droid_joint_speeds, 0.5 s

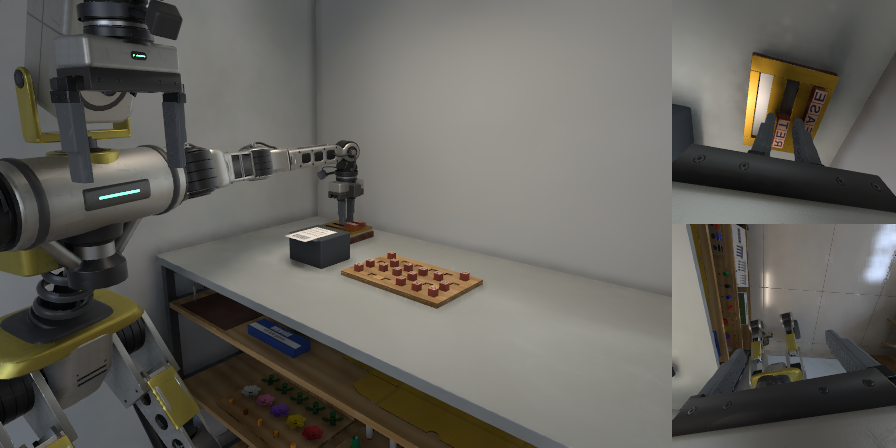R joints 151 36 -108 103 -39 100 -116, 313 -135 336, 0 0 -100, 0 -100 0, 110. L joints 104 105 -95 50 -99 94 109, 140 763 55, 0 1 -100, 27 96 0, 25. Torso joints 290. Base. Camera 724 -477 396, -43 87 -25, 89 45 0

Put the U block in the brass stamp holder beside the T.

[-0.01, 0.01, -0.01, 0.03, -0.01, -0.02, 0.01, 0.00, 0.17, 0.02, -0.05, 0.41, -0.05, 0.13, -0.28, 0.78, 0.009, 0.000, 0.000, 0.000]
